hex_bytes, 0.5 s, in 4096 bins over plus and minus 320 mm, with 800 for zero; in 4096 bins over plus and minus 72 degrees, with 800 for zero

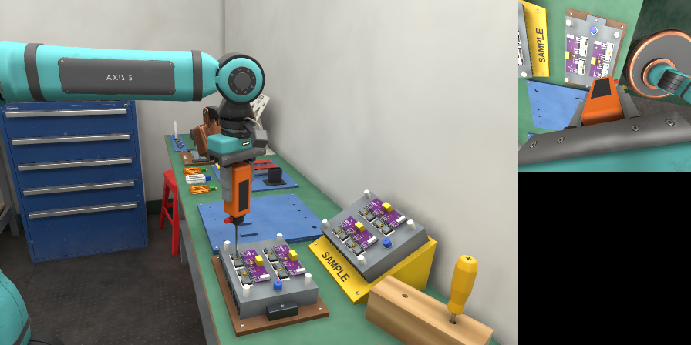R -36 294 657, 0 100 1, -73 1 -68, 42. Base. Camera 497, 1 36 93, 100 -3 0

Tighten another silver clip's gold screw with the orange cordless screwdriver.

87B7E5765800800800BB6800800800
